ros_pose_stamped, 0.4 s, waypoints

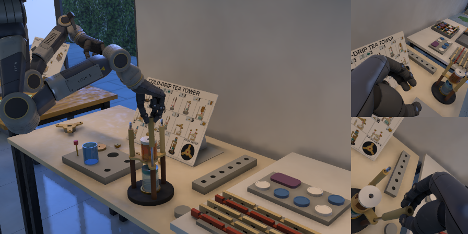R 466 -312 305, 0 -6 -100, 95 32 -2, 9, tips 15 34 125, 24 57 124, 7 59 125, -10 43 56, -22 42 51. L 382 161 397, -13 -75 -65, -98 17 0, 26, tips 14 -26 125, 23 -67 126, 6 -67 125, -10 -40 66, -21 -39 59. Base. Camera 130 -1524 772, 31 89 -35, 94 -33 -2
right_pose: {position: {x: 0.4660, y: -0.3120, z: 0.3052}, orientation: {x: 0.583, y: 0.812, z: -0.025, w: 0.017}}
right_gripper: {position: 0.0090}
right_thumb: {thumb_x: 0.0151, thumb_y: 0.0340, thumb_z: 0.1246}
right_index: {index_x: 0.0238, index_y: 0.0572, index_z: 0.1245}
right_middle: {middle_x: 0.0065, middle_y: 0.0587, middle_z: 0.1247}
right_ring: {ring_x: -0.0098, ring_y: 0.0427, ring_z: 0.0558}
right_little: {little_x: -0.0218, little_y: 0.0416, little_z: 0.0512}
left_pose: {position: {x: 0.3822, y: 0.1612, z: 0.3970}, orientation: {x: 0.583, y: -0.695, z: 0.270, w: 0.323}}
left_gripper: {position: 0.0260}
left_thumb: {thumb_x: 0.0144, thumb_y: -0.0261, thumb_z: 0.1246}
left_index: {index_x: 0.0234, index_y: -0.0674, index_z: 0.1255}
left_middle: {middle_x: 0.0063, middle_y: -0.0669, middle_z: 0.1251}
left_ring: {ring_x: -0.0098, ring_y: -0.0401, ring_z: 0.0661}
left_little: {little_x: -0.0212, little_y: -0.0387, little_z: 0.0592}
base: {forward: 0.0000, left: 0.0000, turn_left: 0.000}

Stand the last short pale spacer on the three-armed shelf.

right_pose: {position: {x: 0.4666, y: -0.3116, z: 0.2533}, orientation: {x: 0.583, y: 0.812, z: -0.031, w: 0.018}}
right_gripper: {position: 0.0000}
right_thumb: {thumb_x: 0.0151, thumb_y: 0.0450, thumb_z: 0.1212}
right_index: {index_x: 0.0228, index_y: 0.0533, index_z: 0.1230}
right_middle: {middle_x: 0.0061, middle_y: 0.0510, middle_z: 0.1209}
right_ring: {ring_x: -0.0099, ring_y: 0.0430, ring_z: 0.0555}
right_little: {little_x: -0.0215, little_y: 0.0416, little_z: 0.0512}
left_pose: {position: {x: 0.3820, y: 0.1610, z: 0.3971}, orientation: {x: 0.583, y: -0.695, z: 0.270, w: 0.323}}
left_gripper: {position: 0.0255}
left_thumb: {thumb_x: 0.0146, thumb_y: -0.0261, thumb_z: 0.1247}
left_index: {index_x: 0.0233, index_y: -0.0676, index_z: 0.1256}
left_middle: {middle_x: 0.0063, middle_y: -0.0675, middle_z: 0.1251}
left_ring: {ring_x: -0.0098, ring_y: -0.0402, ring_z: 0.0656}
left_little: {little_x: -0.0205, little_y: -0.0388, little_z: 0.0584}
base: {forward: -0.0001, left: 0.0000, turn_left: 0.000}
